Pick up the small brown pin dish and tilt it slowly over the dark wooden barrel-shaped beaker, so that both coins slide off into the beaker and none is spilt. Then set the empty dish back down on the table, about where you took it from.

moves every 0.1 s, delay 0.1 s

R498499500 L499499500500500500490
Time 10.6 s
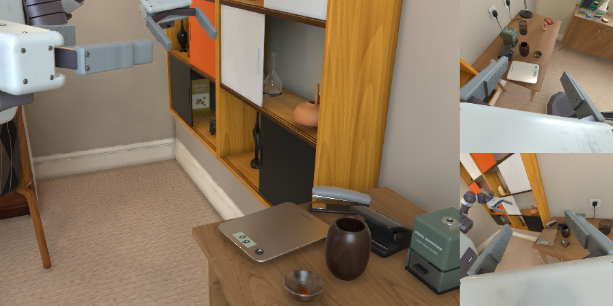C522 R465524381555507584583506445104e391566305 L477546514552550431417512446103e382535562

L502503496500500501500
R499499499 L507510490500499504500
L514520482499498508500
L520528475499497511500
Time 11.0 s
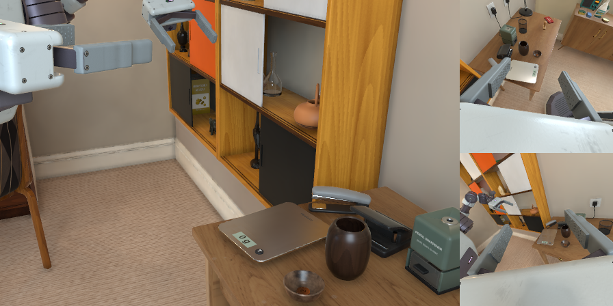C522 R465524381555507583583506445104e391566305 L480549511550552431417507445093e386535563

L523533469500497513500
L523534464500497514500
L522534462501496514500
L521533461501495513500e551494504
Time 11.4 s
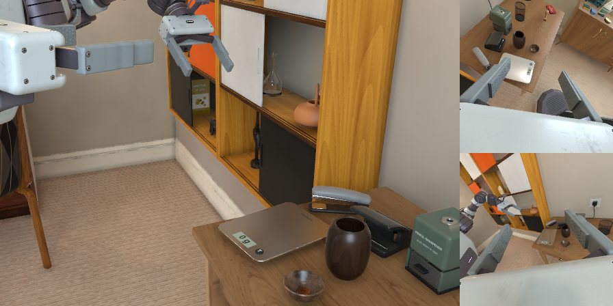C522 R465524381555507584583506445104e391566305 L489563498543561433419492441093e401533566

L521532460502495512500
L521532459502495511500
L520532459503494511500
L520532459504493510500
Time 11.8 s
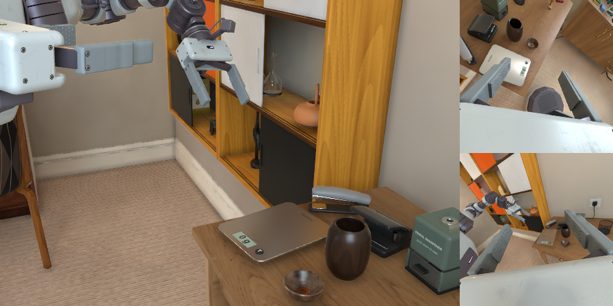C522 R465524381555507583583506445104e391566305 L498575482537569437426482436093e423529565

L519532458504493508500
L519532458505492507500
L519532459505491506500
L519532460506490504500
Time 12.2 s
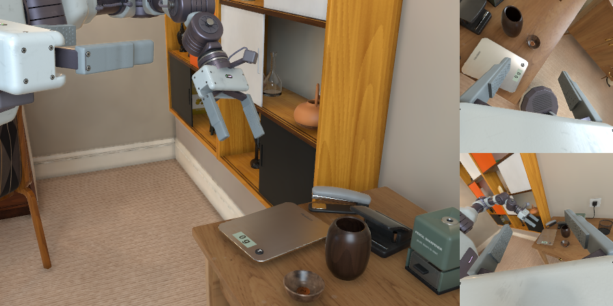C522 R465524381555507583583506445104e391566305 L506588466535576446435478427093e448525557

L519534460506490503500e566495458
L520534461506488501500
L521535462507487500500
L520537464507486499500
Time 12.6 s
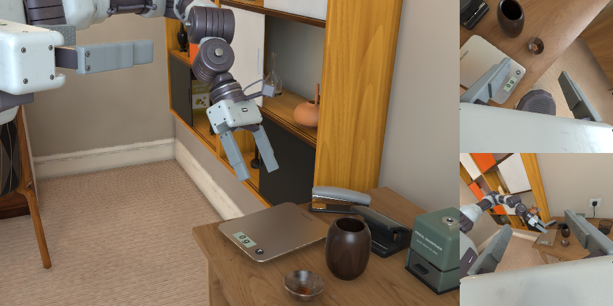C522 R465524381555507583583506445104e391566305 L514602452540581458447483417093e471524539

L520538465507485498500
L520540468507484497500
L520539471507483496500
L520539476507484495500
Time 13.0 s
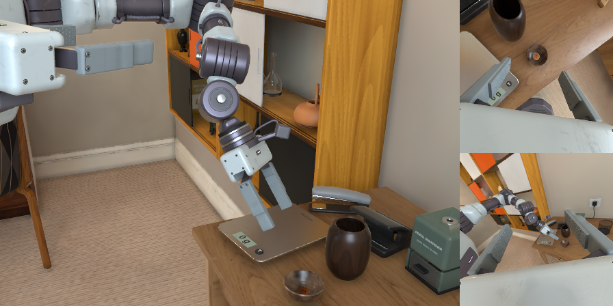C522 R465524381555507583583506445104e391566305 L522617439549583475465492407093e489530514

L517534481506486495500
L513528487505488496500e513518450
L507517493
R498499502 L503508498501496499500
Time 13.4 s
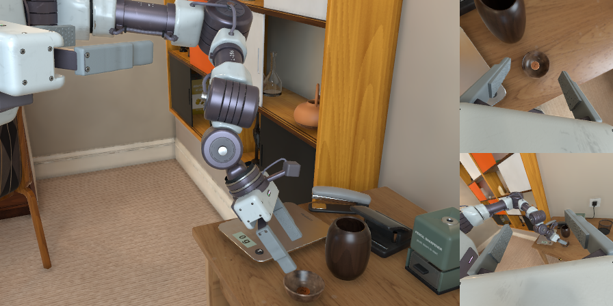C522 R465524381555507583583506445104e391566305 L527628433556582488480500402093e494537495

L500501501
hold
hold
hold
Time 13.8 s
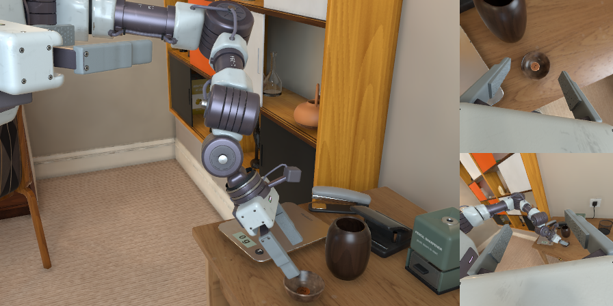C522 R465524381555507584583506445104e391566305 L527629433556582489481500402093e494538494

hold
hold
hold
L502507500
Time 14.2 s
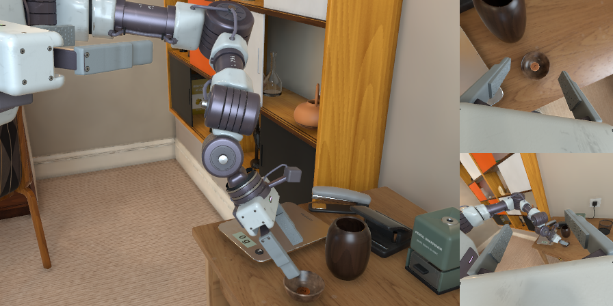C522 R465524381555507584583506445104e391566305 L527629433556582489481500402093e494537494

L506516499
L509525498
L511526497
L510524497
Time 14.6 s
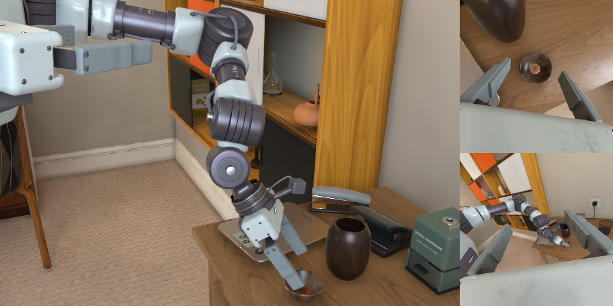C522 R465524381555507584583506445104e391566305 L531637432556582489481500402093e493543492

L508519498
L505514500
L503509500
L501505500
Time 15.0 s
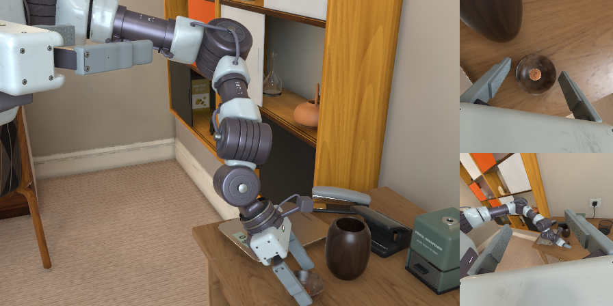C522 R465524381555507584583506445104e391566305 L534643431556582489481500402093e493546491

hold
hold
hold
hold
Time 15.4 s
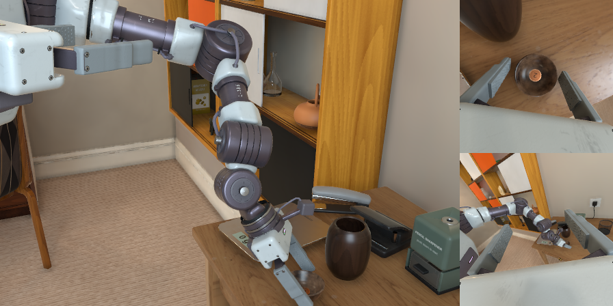C522 R465524381555507584583506445104e391566305 L534644431556582489481500402093e493547491

L499499500500500500460
L499499500500501500460
L499499500500501500460
L499499501500500499460
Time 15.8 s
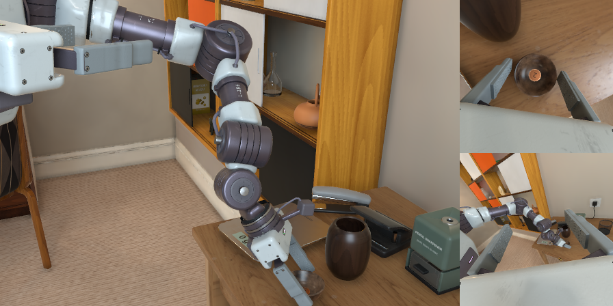C522 R465524381555507584583506445104e391566305 L534644431556582489480500402080e493547491

L499499501500500499460
L499499501500500500490
L500499501500500500490
L500499500500500500490
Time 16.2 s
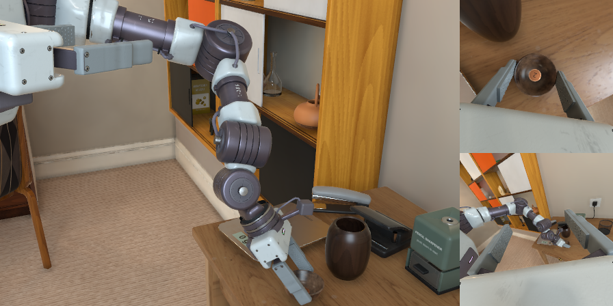C522 R465524381555507584583506445104e391566305 L534644431557582489480500402074e493547491

L499498500
L499491500
L500481501
L502467502500498500500e504481502
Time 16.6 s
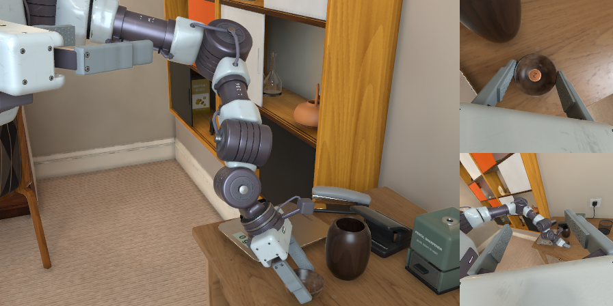C522 R465524381555507584583506445104e391566305 L534641431557582489480500402074e493545491

L504456504500496500500e505474501
L510448507500491500500e506470497
L514447510500488500500e505471494
L518453512498485503500e504472495
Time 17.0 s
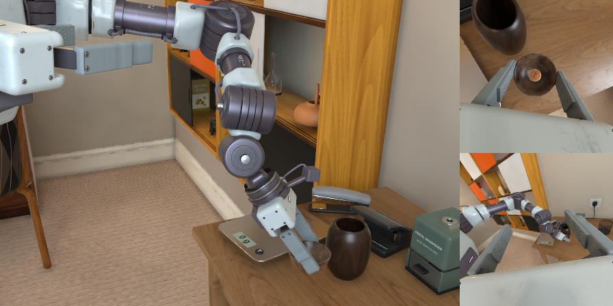C522 R465524381555507584583506445104e391566305 L537623433557582494489500401074e495534492

L519462513495484506500
L519473512491485510500
L516483510488489512500
L514491508487493513500
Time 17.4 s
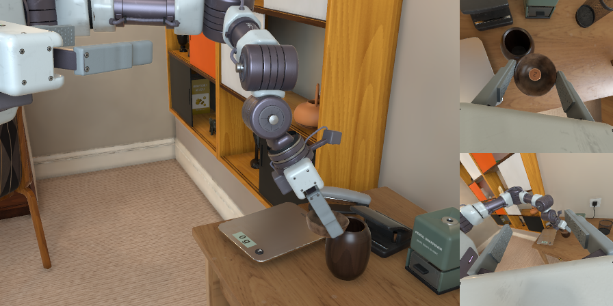C522 R465524381555507584583506445104e391566305 L545612437548587495509490401074e495527495

L512495507487495512500
L508498505489497510500
L504499503491499507500
hold
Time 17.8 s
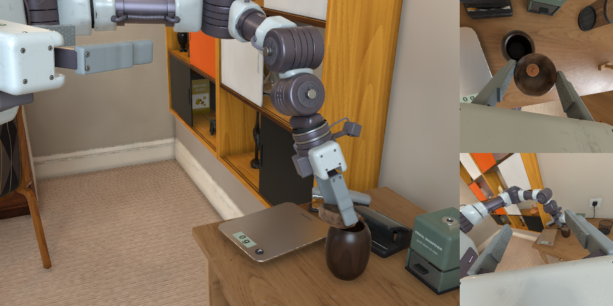C522 R465524381555507584583506445104e391566305 L548611439536592484516477404074e493527501

L500499500498500501500
hold
hold
hold
